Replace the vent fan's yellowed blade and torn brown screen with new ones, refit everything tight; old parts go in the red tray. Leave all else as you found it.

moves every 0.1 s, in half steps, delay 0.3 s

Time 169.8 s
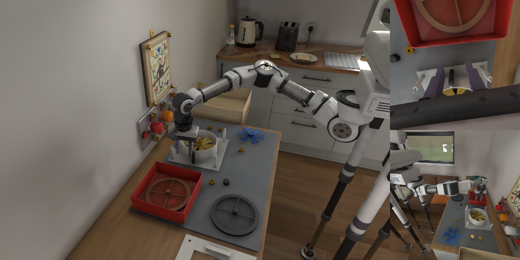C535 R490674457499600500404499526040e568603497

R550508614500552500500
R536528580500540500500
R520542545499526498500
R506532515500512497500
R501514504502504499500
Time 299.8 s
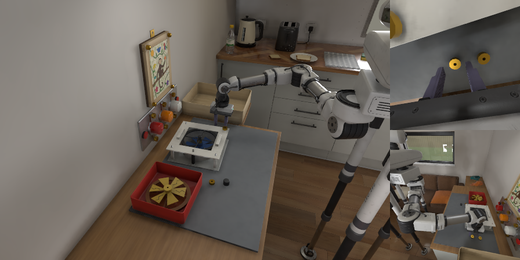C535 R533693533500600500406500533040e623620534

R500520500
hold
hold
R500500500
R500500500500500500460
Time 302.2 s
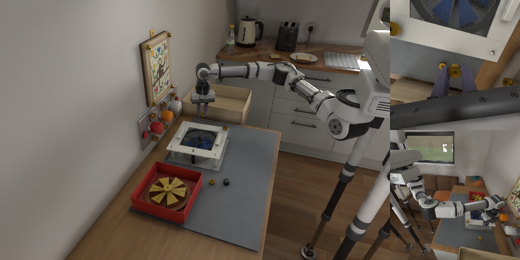C535 R505673526501600499403500477022e595615524

hold
hold
hold
hold
R498504501500498500500
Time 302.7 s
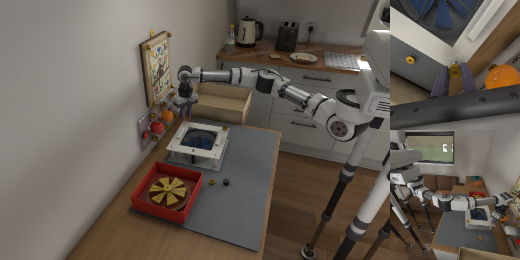C535 R488674522500600500415500448022e578618513

R498508501
R498512501
R500514500
R500512500
R500512500
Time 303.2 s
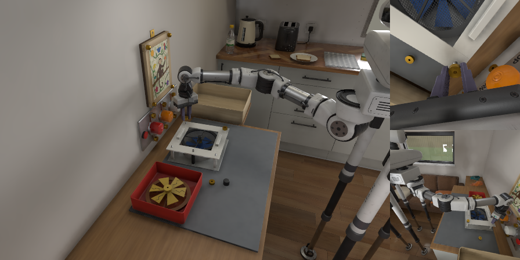C535 R488675523500600500415500447022e578618513

R500512500
R500512500
R500510500
R500508500
R500506500
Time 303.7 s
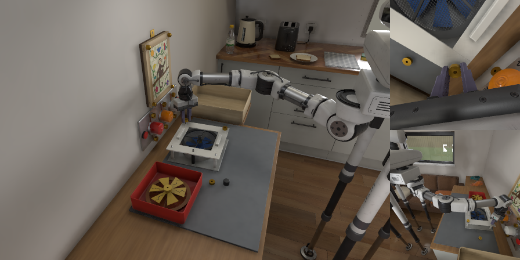C535 R488679523500600500415500447022e578620513

R500506500
hold
hold
R500502500500542500500
R500502500500586500500
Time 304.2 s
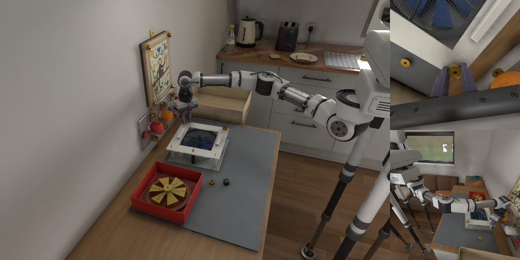C535 R488681523500600500415500447022e578621513

R498502501500608500500
R498502501500610500500
R498502501500610500500
R498502501498610501500
R498502501498610501500
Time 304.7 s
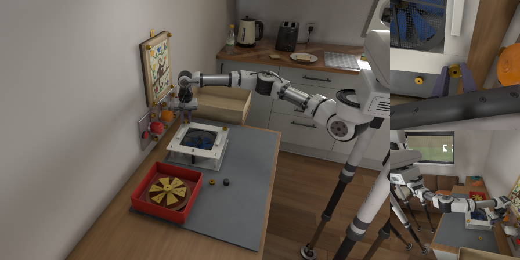C535 R488681523500600500400500503022e578620513

R498502501500610500500
R498502501500610500500
R498502501498602501500
R498502501498566501500
hold
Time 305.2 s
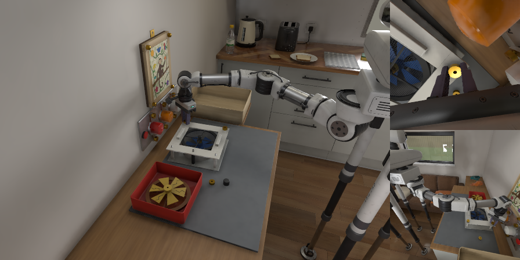C535 R488681523500600500447500585022e578619512

R500502500500504500500
hold
hold
R498502501500500500510
R498502501500500500508
hold
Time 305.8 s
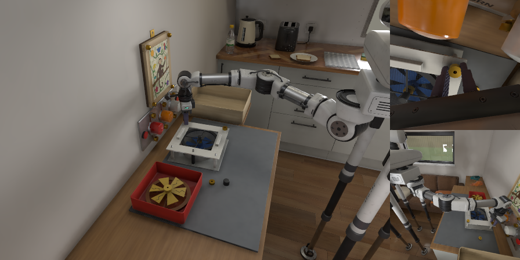C535 R488681523500600500484500599022e578618512

hold
hold
hold
R502500499500492500500
R502500499500456500500
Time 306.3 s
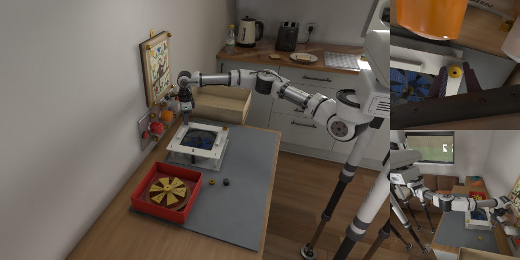C535 R488681523500600500484500599030e578619512

R500500500500416500500
R500500500500396500500
R500500500500392500500
R501500502500390500500
R501500502500390500500
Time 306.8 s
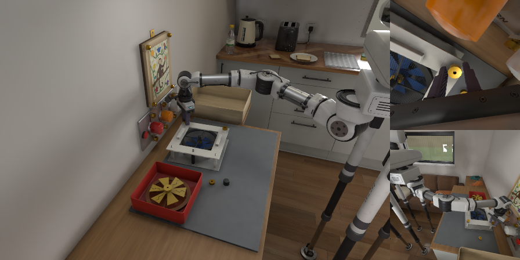C535 R488681523500600500447500585030e578619512

R500500500502390499500
R500500500502398499500
R500500500500434500500
R500500500
hold
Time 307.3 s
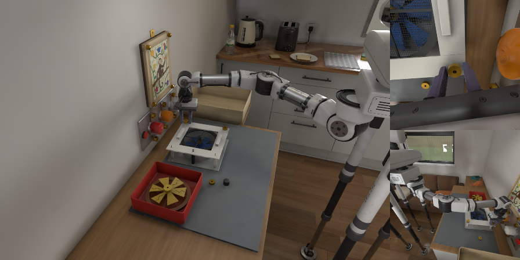C535 R488681523500600500400500503030e578620512

R500500500500500500500
R500500500
R500500500500500500470
hold
hold
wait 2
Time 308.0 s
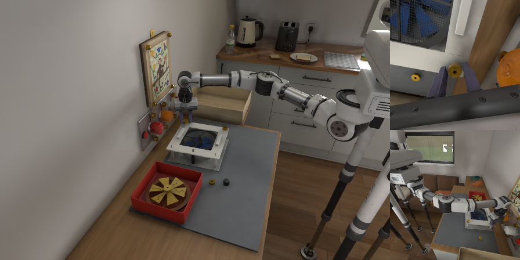C535 R488681523500600500401500484030e578620512

hold
R500500500501506502500
R500500500501544502500
R500498500500584500500
R500498500498604501500
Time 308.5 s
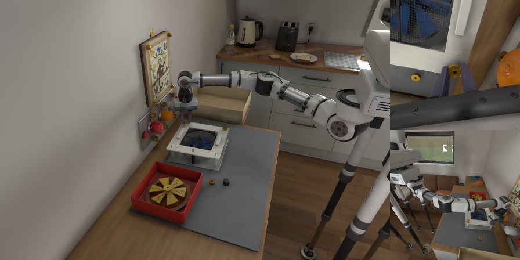C535 R488681523500600500401500484022e578620512

R500498500498608501500
R500500500500610500500e502502499
R500500500500610500500
R500500500498610501500
R498500501500602500500
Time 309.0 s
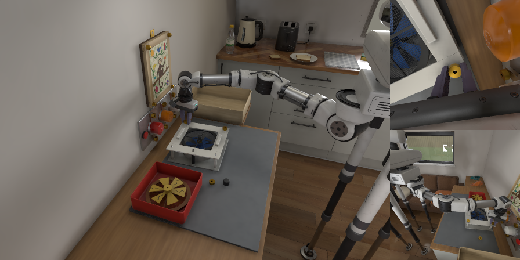C535 R488681523500600500418500558022e578619513

R498500501500566500500
hold
hold
hold
R500500500500500500500
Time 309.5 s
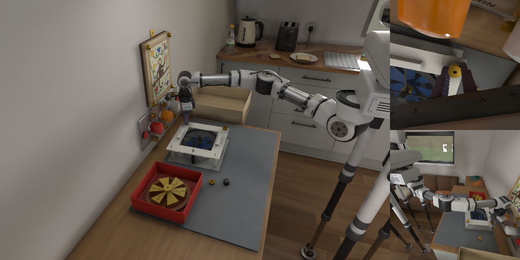C535 R488681523501600500483500599022e578619512

hold
hold
hold
R500500500500500500510
R500500500500500500508
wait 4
R500500500500484500500
R498500501500444500500
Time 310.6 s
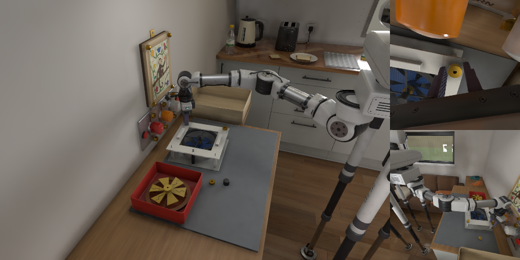C535 R488681523501600500484500599030e578619512

R498500501500408500500
R500500500500392500500
R500500500500390500500
R500500500500390500500
R500500500500390500500
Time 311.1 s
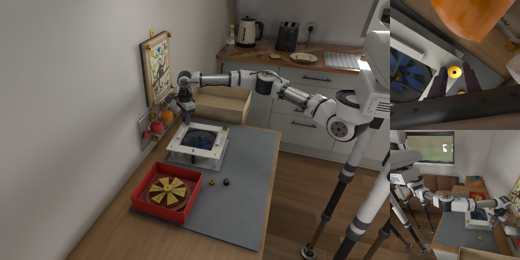C535 R488681523500600500442500582030e578620512

R500500500501390502500
R500500500501392502500
R500500500500392500500
R500500500502406499500
R500500500500446500500
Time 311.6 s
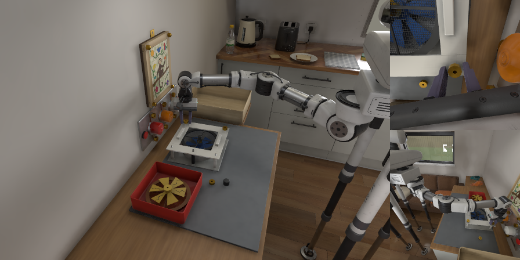C535 R488681523500600500400500497030e578621513

R500500500500482500500
hold
hold
R500498500500502500470
hold
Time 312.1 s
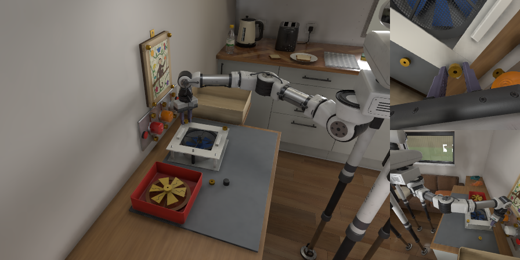C535 R488681523500600500416500446030e578621513

hold
hold
hold
hold
R500500500500516500500
R500500500500556500500
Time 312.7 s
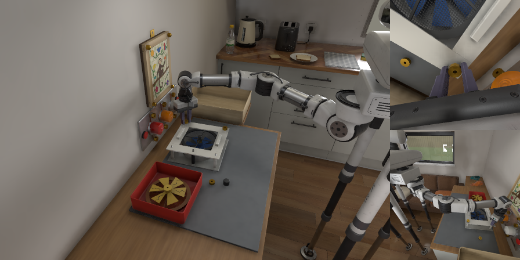C535 R488681523500600500415500447024e578621513

R500500500500592500500
R500500500500606500500
R500500500500608500500
R500500500500610500500
R500500500498610501500
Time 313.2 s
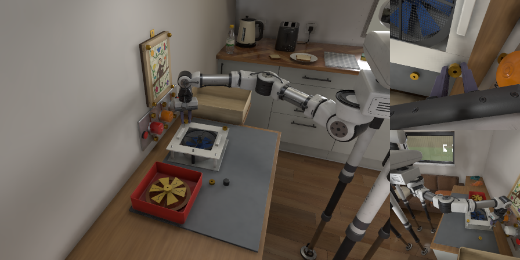C535 R488681523500600500401500490024e578621513

R500500500498610501500
R498500501500610500500
R498500501500610500500
R498500501500594500500
R498500501500554500500
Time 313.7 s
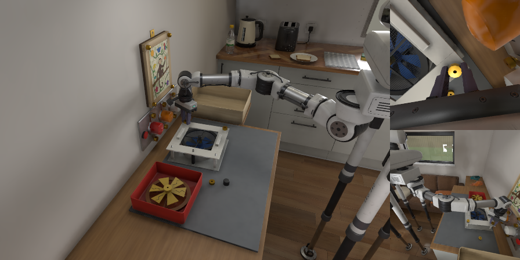C535 R488681523500600500436500577024e578619512

hold
hold
R500500500500500500500
hold
hold
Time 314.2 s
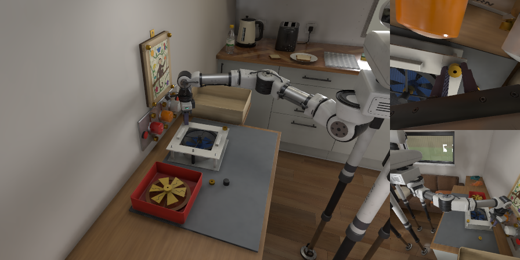C535 R488681523501600500484500599024e578619512

hold
R500500500500500500510
R500500500500500500506
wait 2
R500500500500498500500
R500500500500472500500
R498500501500430500500
R498502501500400500500
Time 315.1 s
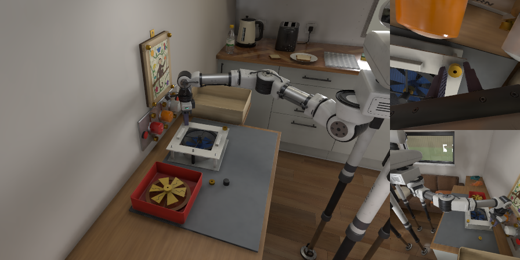C535 R488681523501600500484500599030e578618512

R500500500500392500500
R500500500500390500500
R500500500500390500500
R500502500500390500500
R500500500500390500500
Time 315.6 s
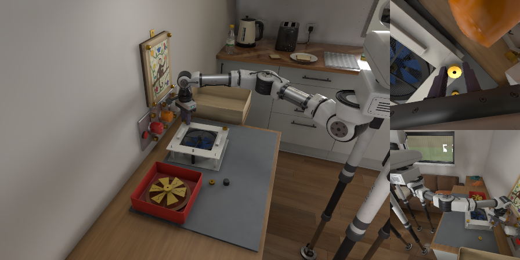C535 R488681523500600500430500572030e578619512

R500500500500390500500
R500500500501392502500
R500500500501418502500
R500500500500460500500
hold
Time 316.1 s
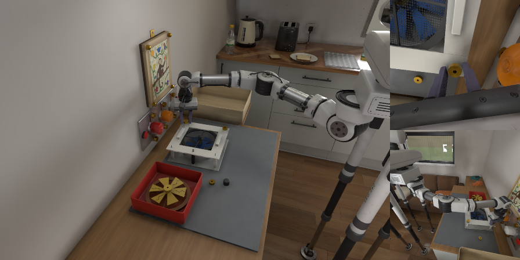C535 R488681523500600500402500481030e578620512

hold
R500500500500500500470
hold
hold
hold
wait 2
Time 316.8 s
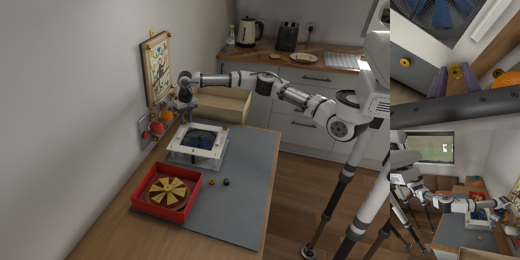C535 R488681523500600500415500447030e578621513

hold
R500498500500528500500
R500498500500570500500
R500498500500600500500
R500498500500608500500
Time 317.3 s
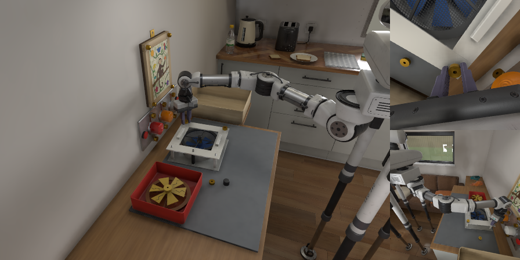C535 R488681523500600500415500448022e578621513

R500498500500610500500
R500500500500610500500
R500500500500610500500
R498500501500610500500
R498500501498610501500
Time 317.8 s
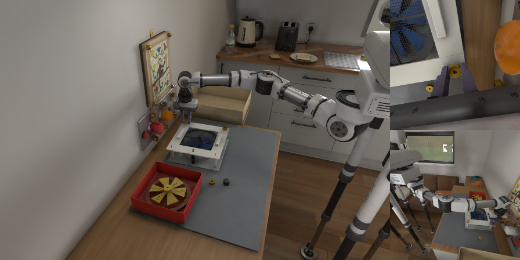C535 R488681523500600500406500534022e578620512

R498500501498608501500
R498500501498582501500
R498500501500540500500
hold
hold
